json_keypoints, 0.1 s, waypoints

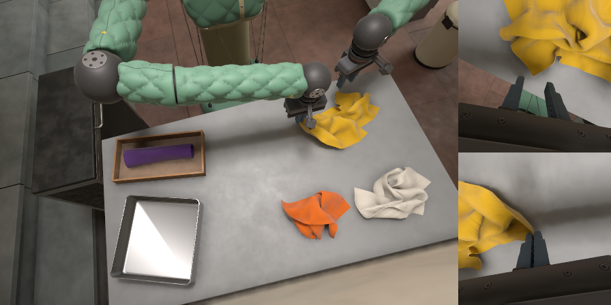R 678 127 77, 0 0 -100, 1 -100 0, 2. L 587 313 87, 0 0 -100, 31 -95 0, 36. Base. Camera 1028 -109 830, -36 -2 -93, 21 97 -10
{"right": {"points": [678.6, 126.8, 197.5, 678.3, 137.9, 77.5, 678.6, 116.0, 77.5]}, "left": {"points": [587.1, 312.6, 206.9, 595.3, 286.6, 86.7, 578.2, 339.5, 87.0]}, "base": [0.0, 0.0, 0.000]}

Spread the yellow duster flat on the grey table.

{"right": {"points": [678.7, 126.6, 197.5, 678.4, 137.0, 77.5, 678.6, 116.5, 77.5]}, "left": {"points": [586.7, 311.7, 198.0, 600.5, 289.4, 77.9, 573.7, 334.7, 78.0]}, "base": [0.0, 0.0, -0.001]}
